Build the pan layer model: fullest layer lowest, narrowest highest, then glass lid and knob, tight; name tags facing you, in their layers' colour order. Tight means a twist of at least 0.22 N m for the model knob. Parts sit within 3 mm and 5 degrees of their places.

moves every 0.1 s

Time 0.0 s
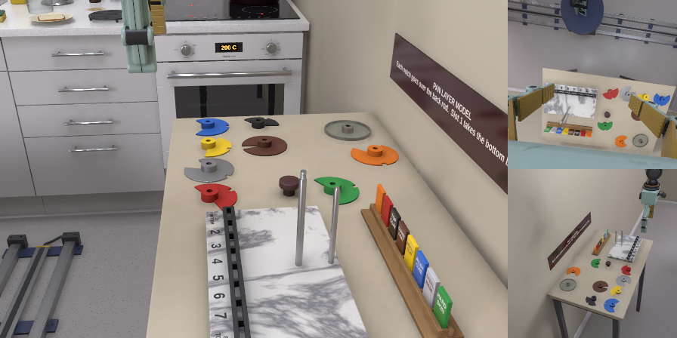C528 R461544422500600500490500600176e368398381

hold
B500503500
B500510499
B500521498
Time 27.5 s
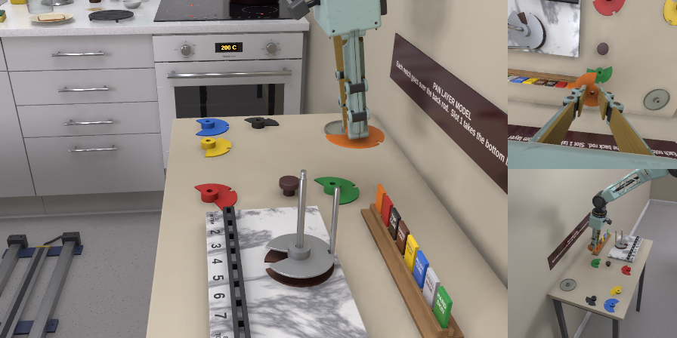C528 R538583456517599502492500600031e421438444

R476479448499478502500
R476479448499479502500
R476478447499479501500
R475479447499478501500
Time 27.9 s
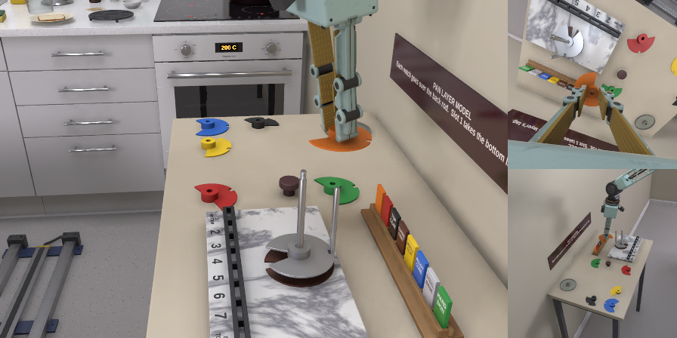C528 R526572430516599507457500590031e412428430

R475480447499478502500
R476483448499479502500
R477488449499480502500
R481494458500484501500
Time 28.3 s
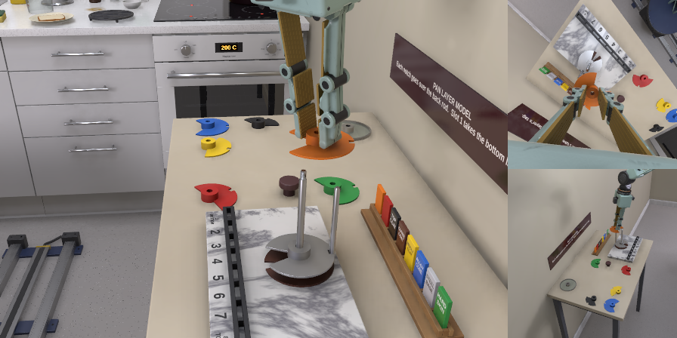C528 R517565410513599511433501574031e404423417

R486499469499488501500
R492506483499493501500
R497511492
R500510498
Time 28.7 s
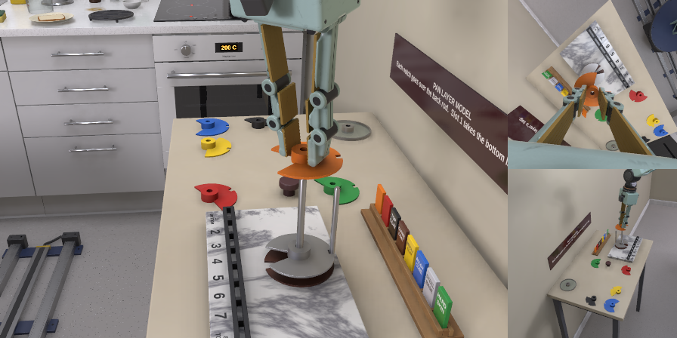C528 R511567399510599513422500563031e403423412

hold
R500499501499500500500
hold
R500500500
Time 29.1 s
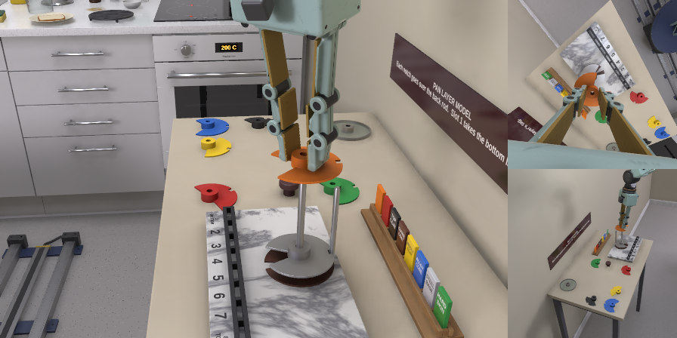C528 R511567399510599512422500563031e404424412

R500501499
R500507499
R500512499500499500500
R501517500
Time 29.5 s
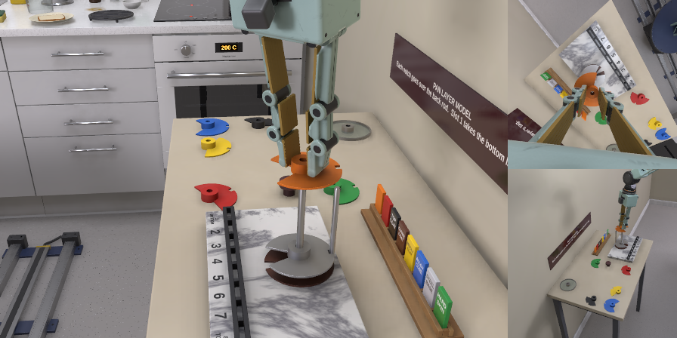C528 R511569398510599512422500563031e405425412

R500518500
R500519500
R500520500
R500529500
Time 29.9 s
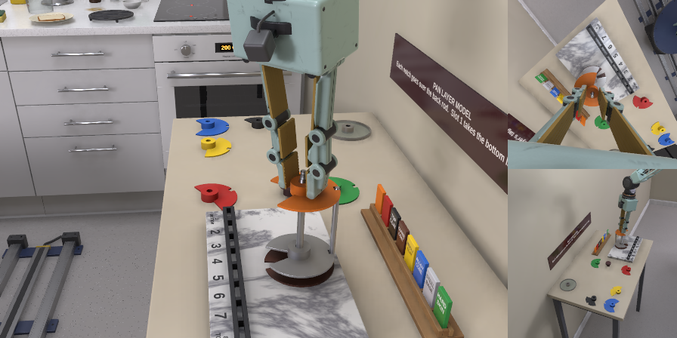C528 R511578398510599512422500562031e408428411

R500539500
R500541500
R499536500
R500526500
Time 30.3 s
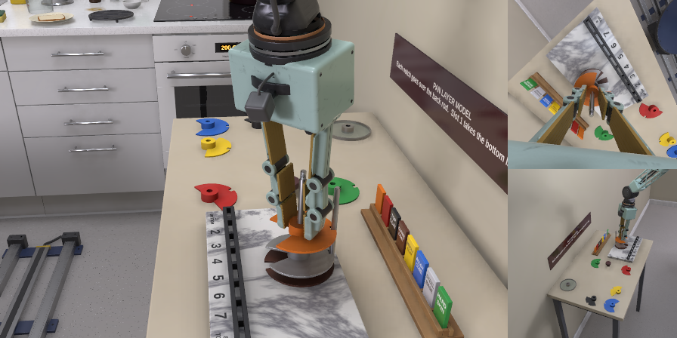C528 R511595398510599512422500562031e416435409

R500517500
R500508500
R500502500500500500515
hold
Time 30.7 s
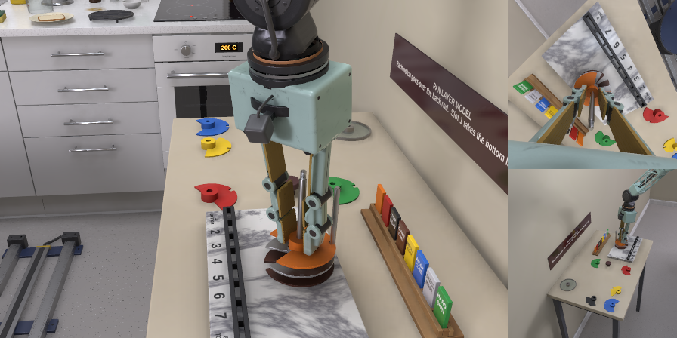C528 R511600398510599512422500562031e418437409

hold
hold
hold
hold
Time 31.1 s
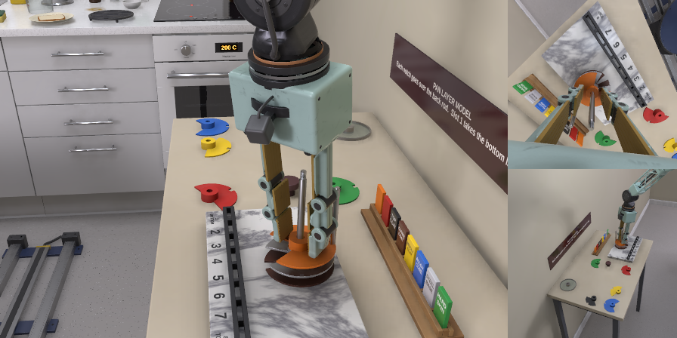C528 R511600398510599512422500562046e418437409

R500489500
R500475500
R499457500
R500447500
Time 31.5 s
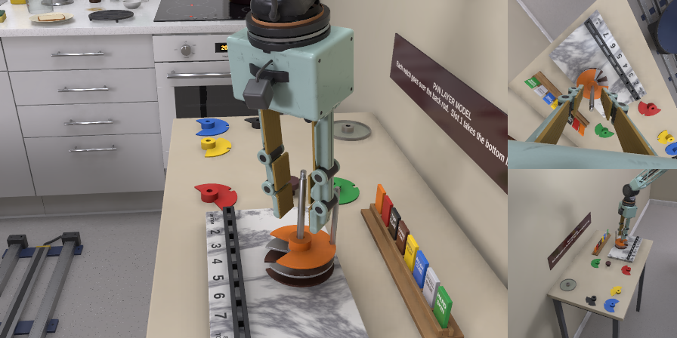C528 R511587398510599512422501563046e413433410

R500442500
R499446502
R497462510500501501500
R494478521500502501500
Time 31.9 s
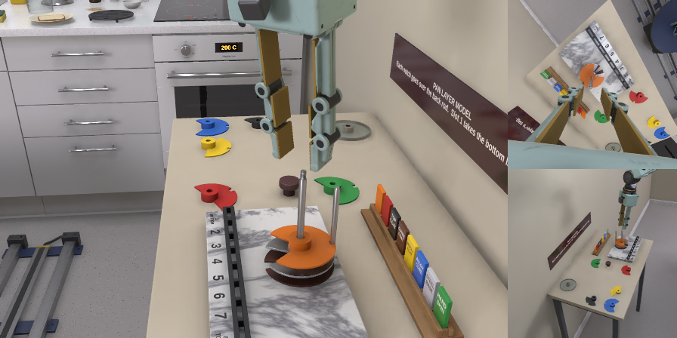C528 R510567401511599512423501563046e403423413

R490496536499503502500
R485506548499504502500
R483513556499504502500
R481515558499505502500
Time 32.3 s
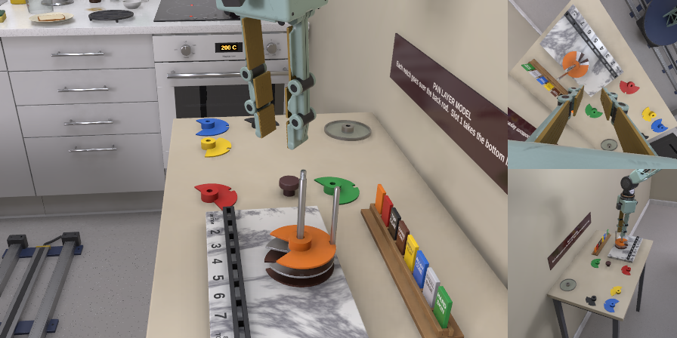C528 R504570422509599509427501568046e400419424

R481515559499505502500
R481516559499505502500
R481516559500505502500
R481516559500504502500
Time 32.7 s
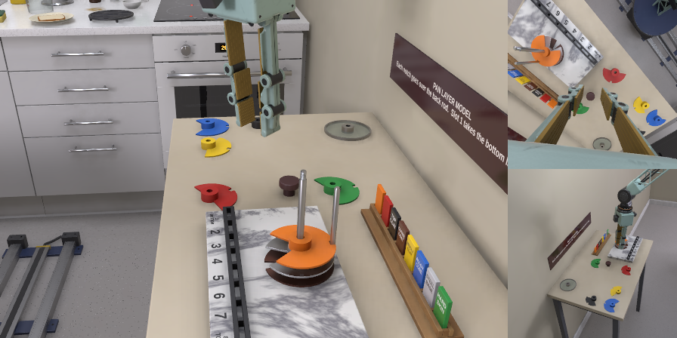C528 R495577447508600506432501574046e398417438

R481515559500504502500
R481516559500505502500
R481516559501505502500
R481516558501505502500
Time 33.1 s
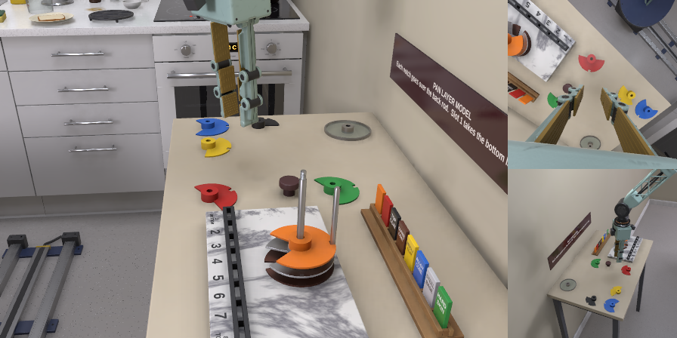C528 R487584473506600503438501578046e398418453

R481516559500505502500
R481516559500504502500
R481516559501504502500
R482516559501505502500
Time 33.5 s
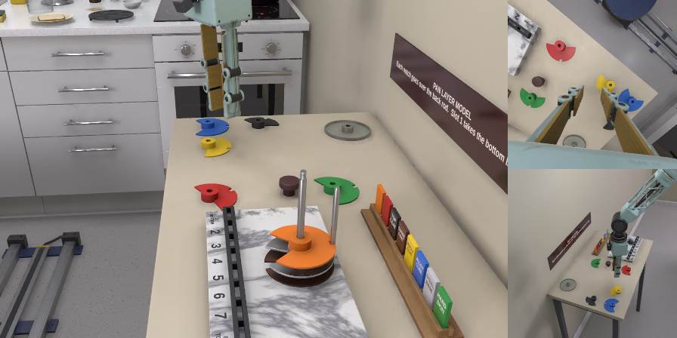C528 R479590498504600501444502583046e398421468

R481516559501505502500
R481517559501505503500
R482515557501505502500
R484515555501504502500
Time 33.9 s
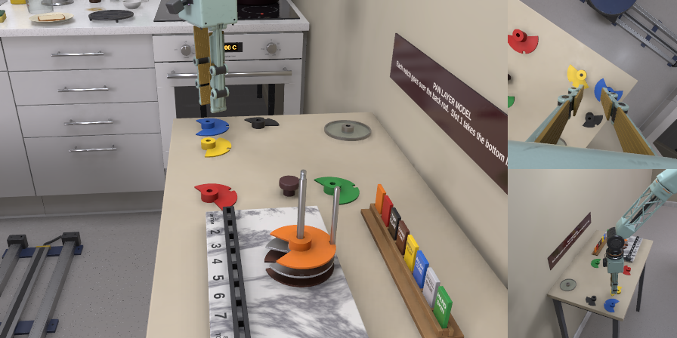C528 R471597523502600499450502587046e398426485

R486517543501503502500
R491519529501502501500
R496521514502501501500
R499519505
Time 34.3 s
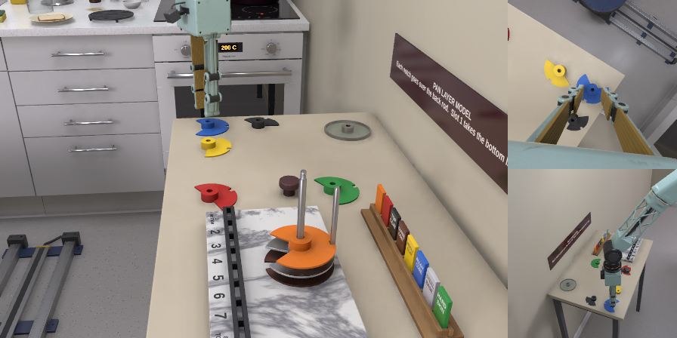C528 R467606534500600498453502588046e400432495

R500512500
R500504499
hold
hold
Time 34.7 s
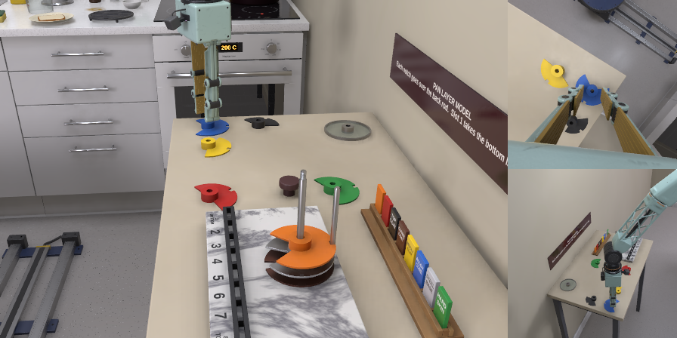C528 R467608534500600500453500588046e401433495

R501505500
R501511500
R501514500
R500512500
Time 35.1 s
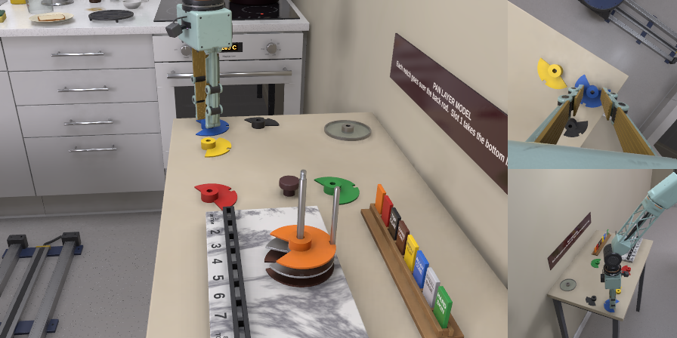C528 R468612534500600500453500588046e403436496

R500507499
hold
R500499500
R500499501500500500472
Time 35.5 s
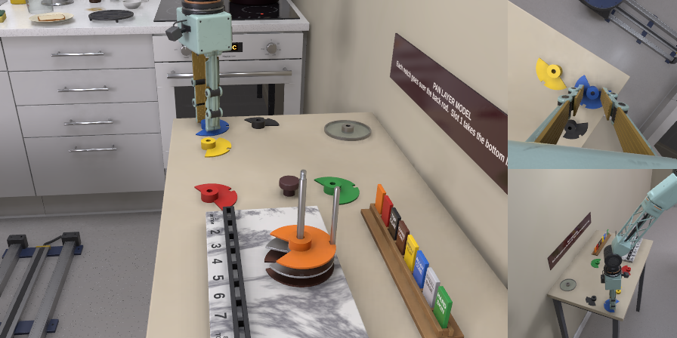C528 R468613534500600500453500588046e404437497

hold
R500500500
hold
hold
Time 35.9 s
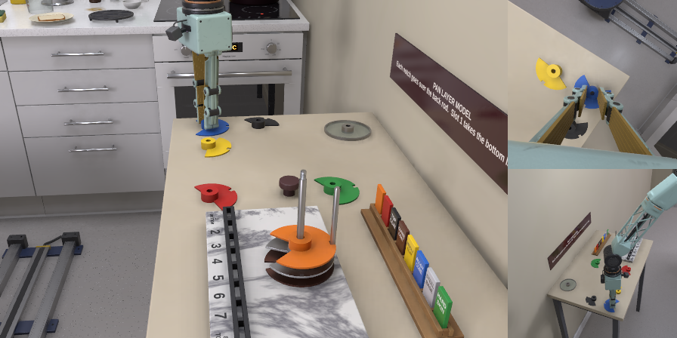C528 R468613534500600500453500588029e404437497

hold
hold
hold
R500489499
R501478498
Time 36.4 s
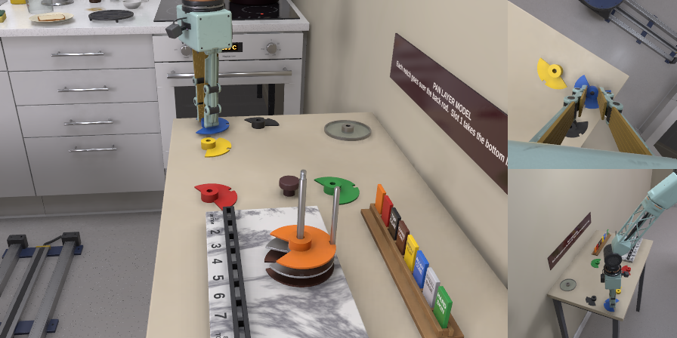C528 R468610534500600500453500588028e403436496

R503468490
R507467480500500500500
R511471465
R515478454
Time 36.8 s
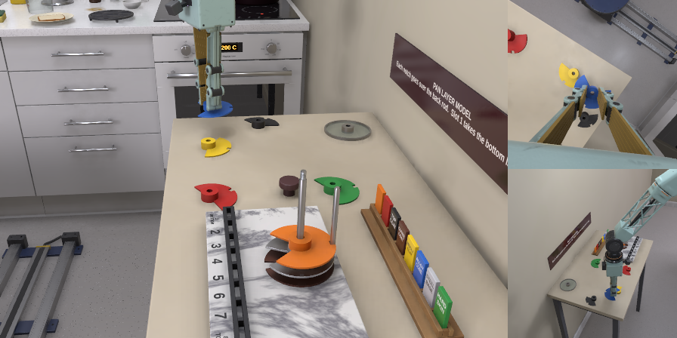C528 R470598525501600500453500588028e398428488

R518484446
R519483443
R519483442
R518484443
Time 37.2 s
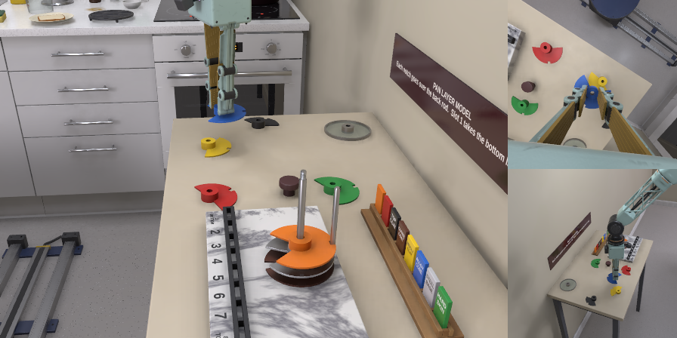C528 R479590499500600502453498588028e400423472

R518483443
R519482443498499499500
R519483442
R519484442
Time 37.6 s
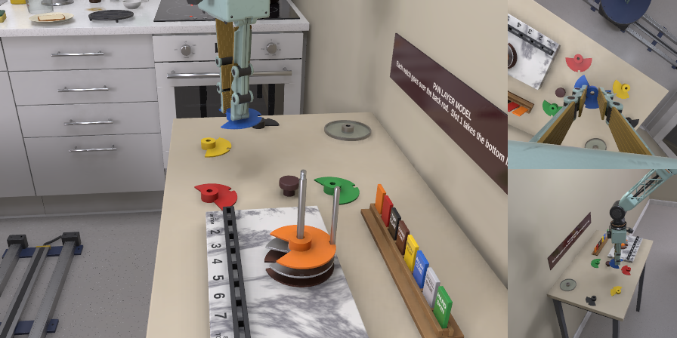C528 R487583474500600502452499588028e400420457

R519484443498500500500
R519483443
R519483443
R519483442
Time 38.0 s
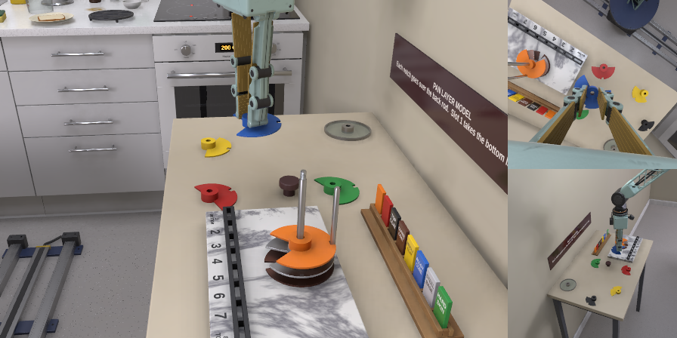C528 R495575449500600501452498588028e401420444

R519484442
R519484443
R519484443498499499500
R519484442
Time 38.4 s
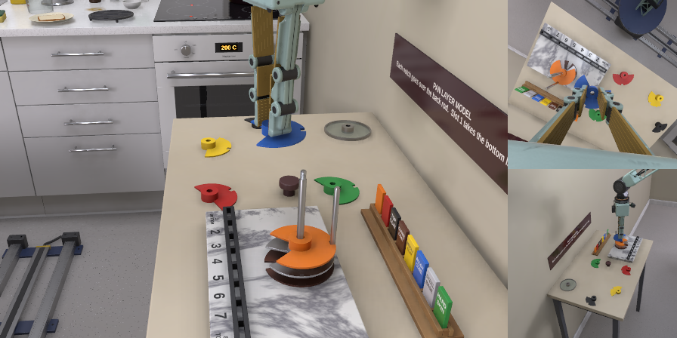C528 R503568425500600501451499587028e403421431

R519486442
R519490444
R516494454
R512499465
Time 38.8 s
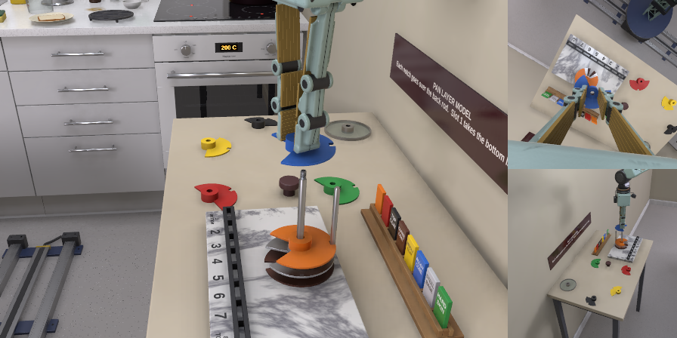C528 R510564403499600502451498587028e407425420

R507507480
R503512492
R501509499
hold
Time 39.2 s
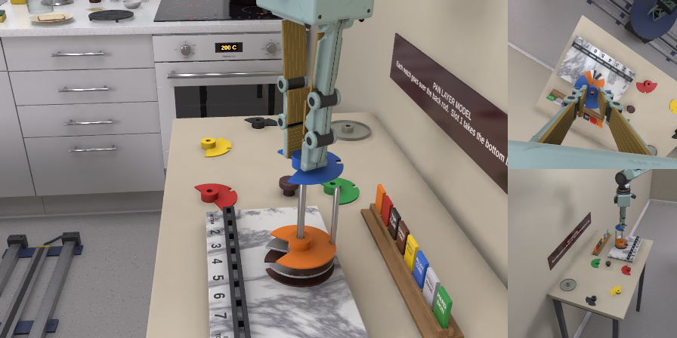C528 R512568399500600500451500587028e409427417

R500500501
hold
hold
hold
R500506501
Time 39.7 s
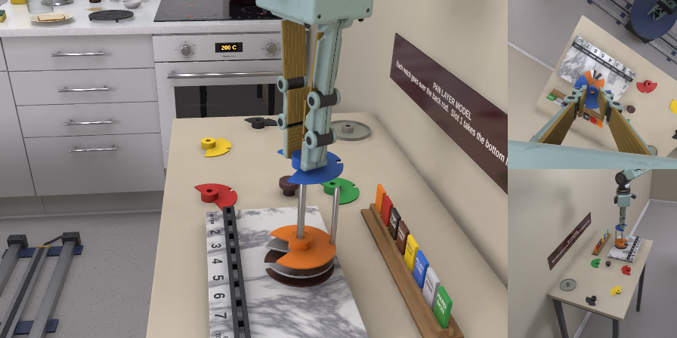C528 R512568399500600500451500587028e409427417

R499512501
R500516501500501500500
R500516500
R500517500
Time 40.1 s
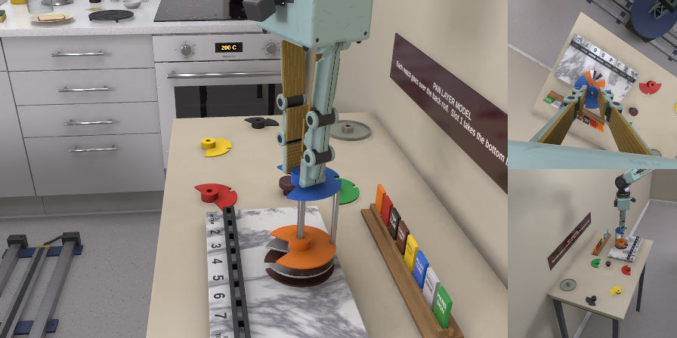C528 R512575399500600499452501588028e411429417

R500519500
R500525500
R500532500
R500535500
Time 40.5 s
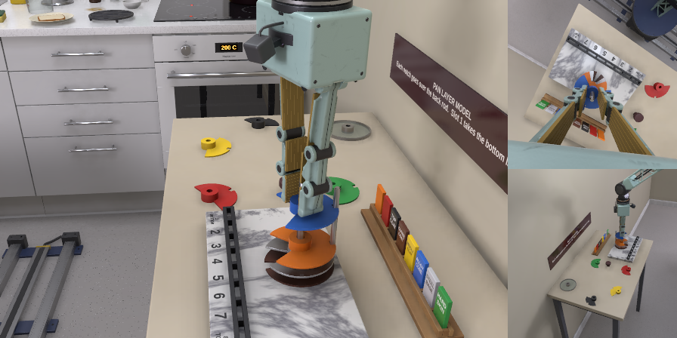C528 R512587399500600500452500588028e416434416

R500530500
R500523500
R499515501
R499507500
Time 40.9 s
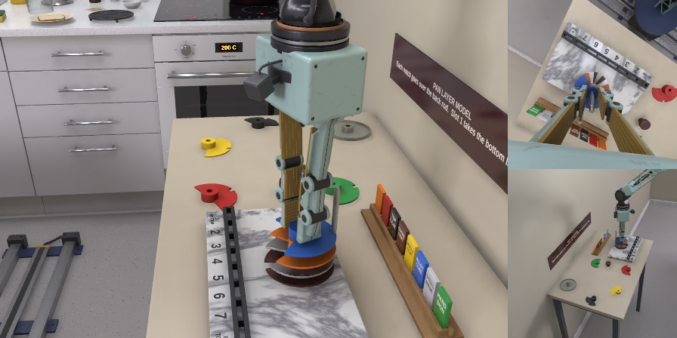C528 R512595399500600500452500588028e420438416

R500502500500500500517
hold
hold
hold
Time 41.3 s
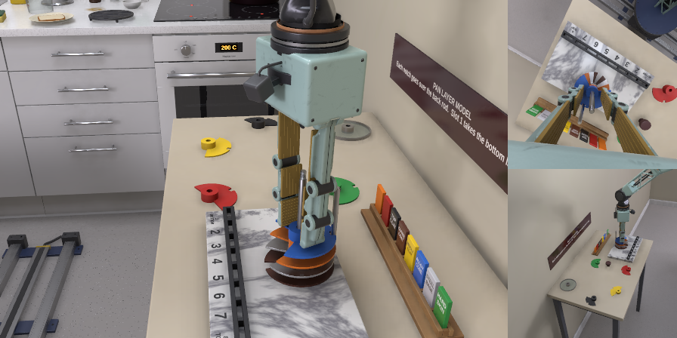C528 R512596399500600500452500588046e420438416

hold
hold
R500490500
R500478500
R499461500
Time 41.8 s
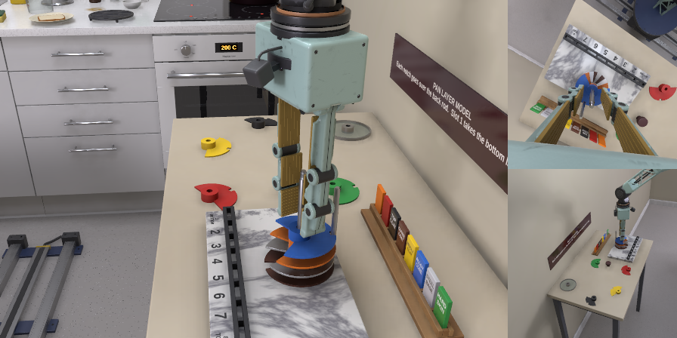C528 R512591399500600500452500588046e418436416

R500451500
R500448502
R502453504
R504467512500499501500
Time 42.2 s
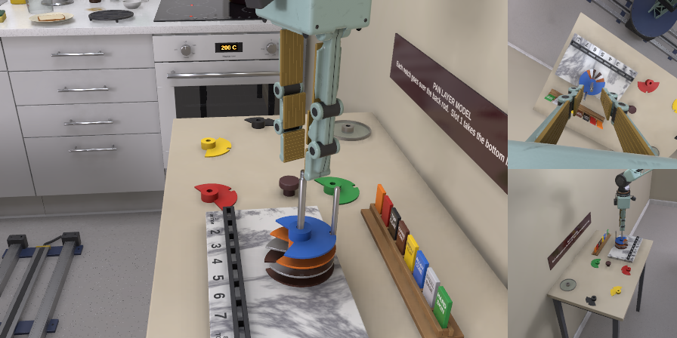C528 R512568400501600500452501588046e410428418

R507483521500498501500
R512500534500497501500
R515513545500496501500
R516523550500496500500
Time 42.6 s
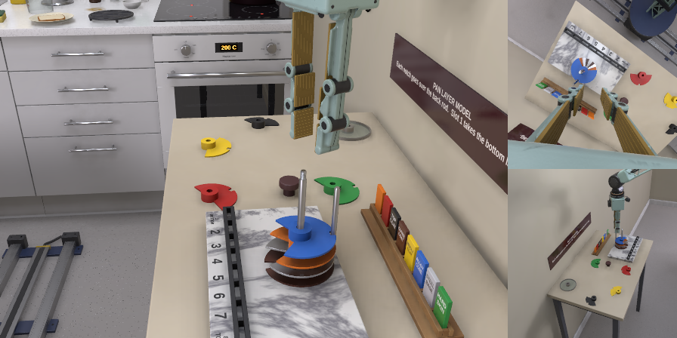C528 R516568413500600500448500585046e412429425

R516530549500496500500
R516533547501495500500
R517535548501495499500
R516534547501496499500
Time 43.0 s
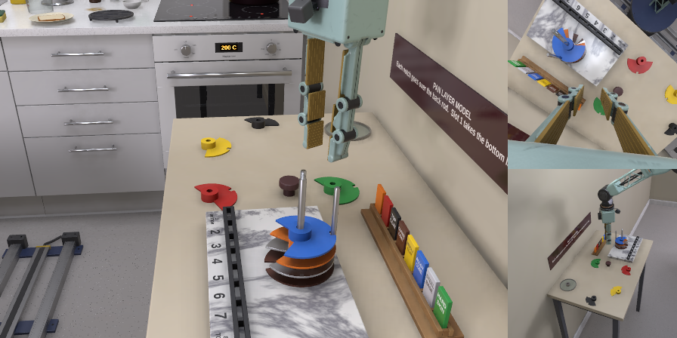C528 R524583437499600499442500581046e422438436

R515533548501496499500
R515534547501496499500
R514533544501496498500
R511531534501496498500
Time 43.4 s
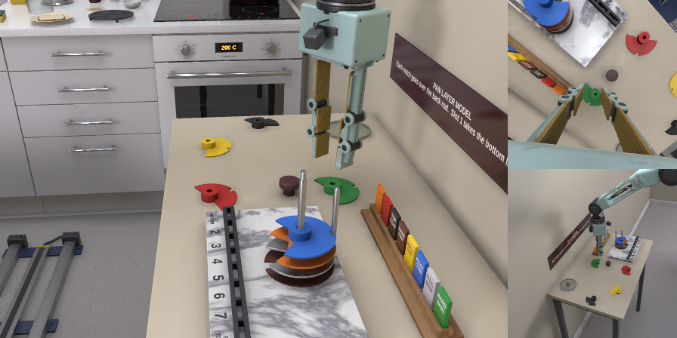C528 R529596454499600499438500578046e430449447

R509530524
R504526511
R502520503
R500511499
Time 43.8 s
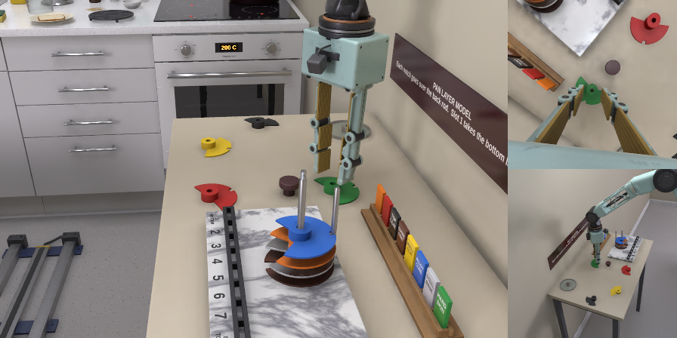C528 R532608461499600499436500577046e435456451

hold
hold
hold
hold
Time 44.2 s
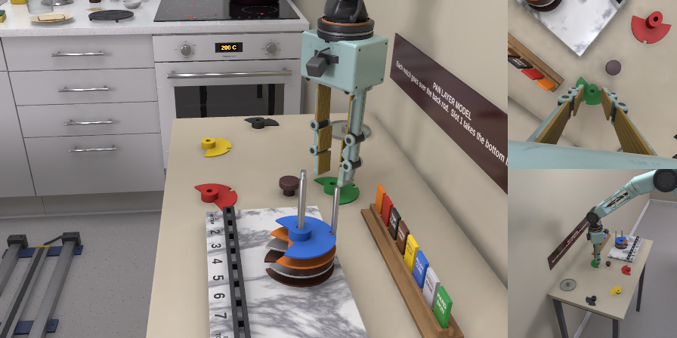C528 R532608461500600500436500577046e435456451

R500505500
R499511500500499500500
R500514500
R500511501
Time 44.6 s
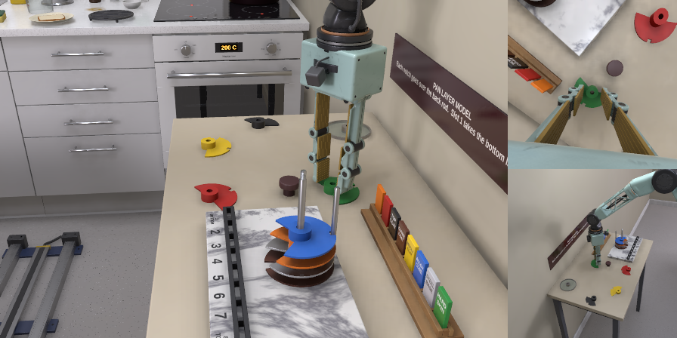C528 R532612461500600500436500577046e436458451

R500507500
R500503500
hold
R500500500500500500472
R500500500
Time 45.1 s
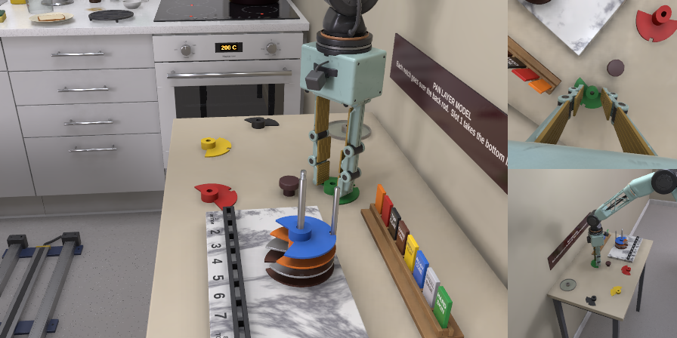C528 R532613461500600500436500577046e437459451

hold
hold
hold
hold
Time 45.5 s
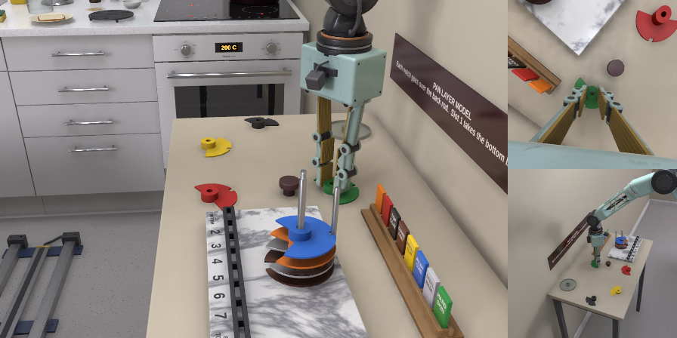C528 R532613461500600500436500576029e437459451

hold
hold
R500490500
R499479498
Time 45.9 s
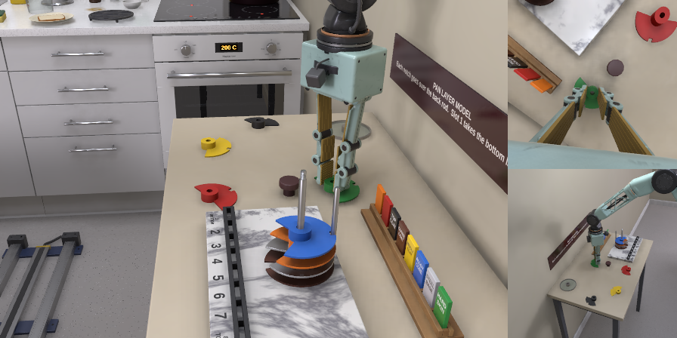C528 R532612461500600500436500577028e436458451

R497465492500501500500
R495458484501502500500
R490457471501503501500
R487461460500503501500
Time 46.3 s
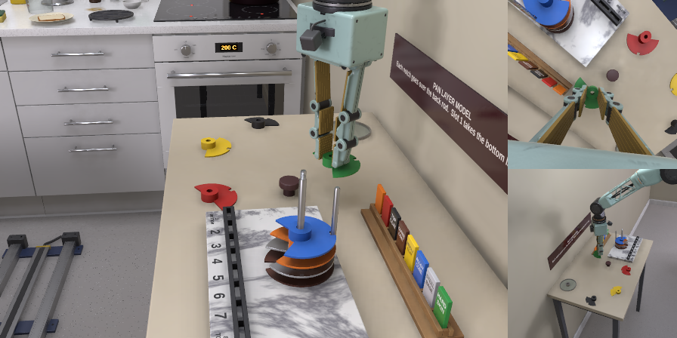C528 R529595454501600500438501578028e429448446

R486465455500504501500
R485465454500504501500
R485465453499504502500
R485465453499504502500
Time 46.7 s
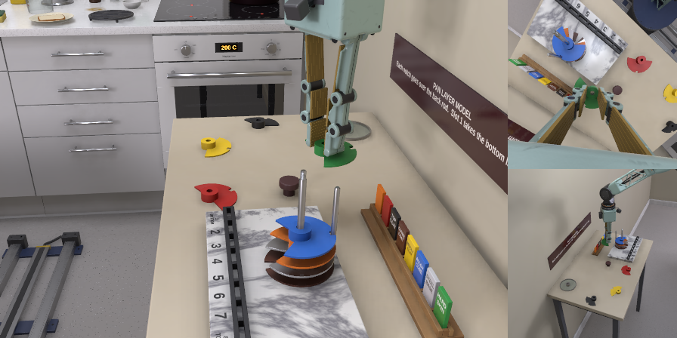C528 R522578432501600501443500582028e420436435

R485466453499504502500
R484467452499504501500
R484473450499504501500
R484482450499504501500
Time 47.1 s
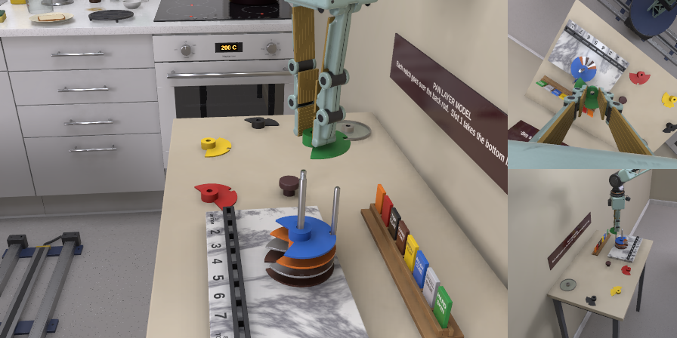C528 R515565411501600501448500585028e411428425

R487491457499503501500
R490498468499502501500
R494506482
R498512492498501501500
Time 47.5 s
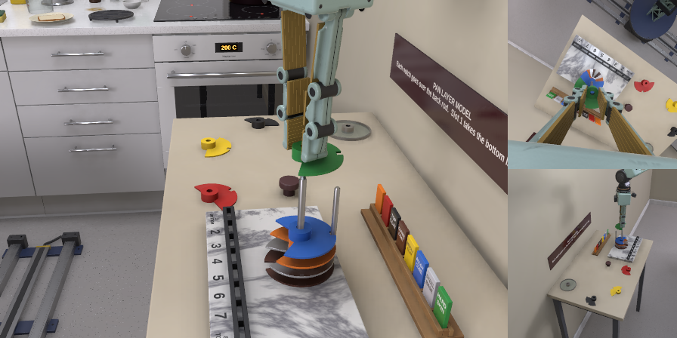C528 R512565400500600501450499586028e408427417

R500510499
R500504501
hold
hold
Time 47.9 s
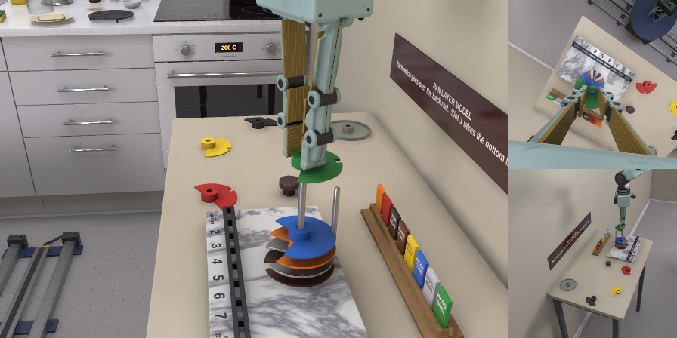C528 R512567399500600499450500587028e409427418

R500506499501501500500
R500511499
R501515499500501500500
R500515500
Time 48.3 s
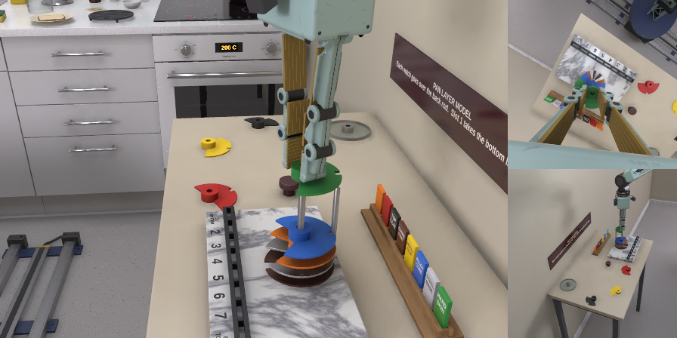C528 R512572399499600500452500587028e411429417

R500515500
R500516500500500499500
R500520500
R500526500
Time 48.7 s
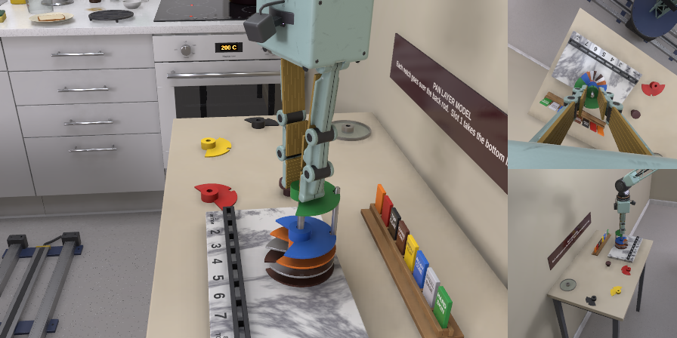C528 R512580399500600500452500587028e413432417

R500528500
R500525500
R500519500
R500514500
